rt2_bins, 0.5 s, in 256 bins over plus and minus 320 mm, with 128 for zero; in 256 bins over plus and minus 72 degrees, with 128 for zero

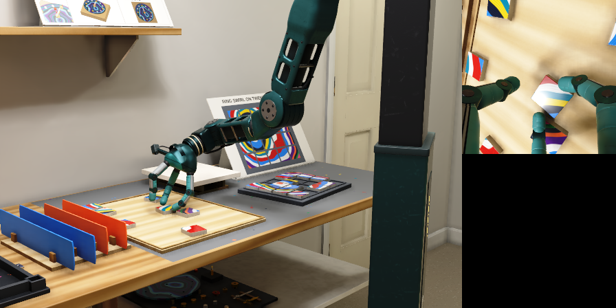R 502 -30 42, 27 39 -88, -49 -73 -48, 57, tips 0 -36 153, 32 18 152, -32 18 152. Base. Camera -233 1374 479, 35 -92 -19, -93 -36 0

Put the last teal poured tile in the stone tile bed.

0 128 128 127 128 128 128 198 128 128 128 125 126 128 133 125 128 128 128 128
